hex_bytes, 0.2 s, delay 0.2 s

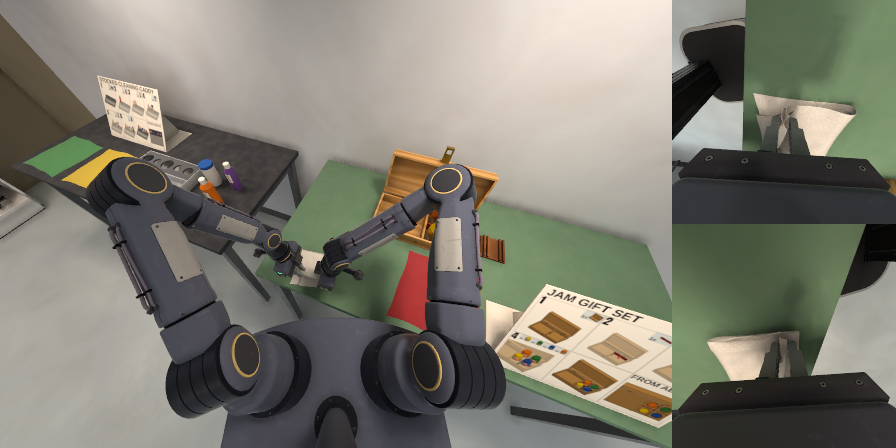R -42 763 288, -21 98 4, -21 0 -98, 13. L -126 762 321, 34 94 -7, 21 0 98, 13. Base. Head 0 55. Camera 789, 0 82 57, 100 0 0

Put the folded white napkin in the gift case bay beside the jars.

80285C7D8800800800E047F27A77DC800800800E09800800800800800
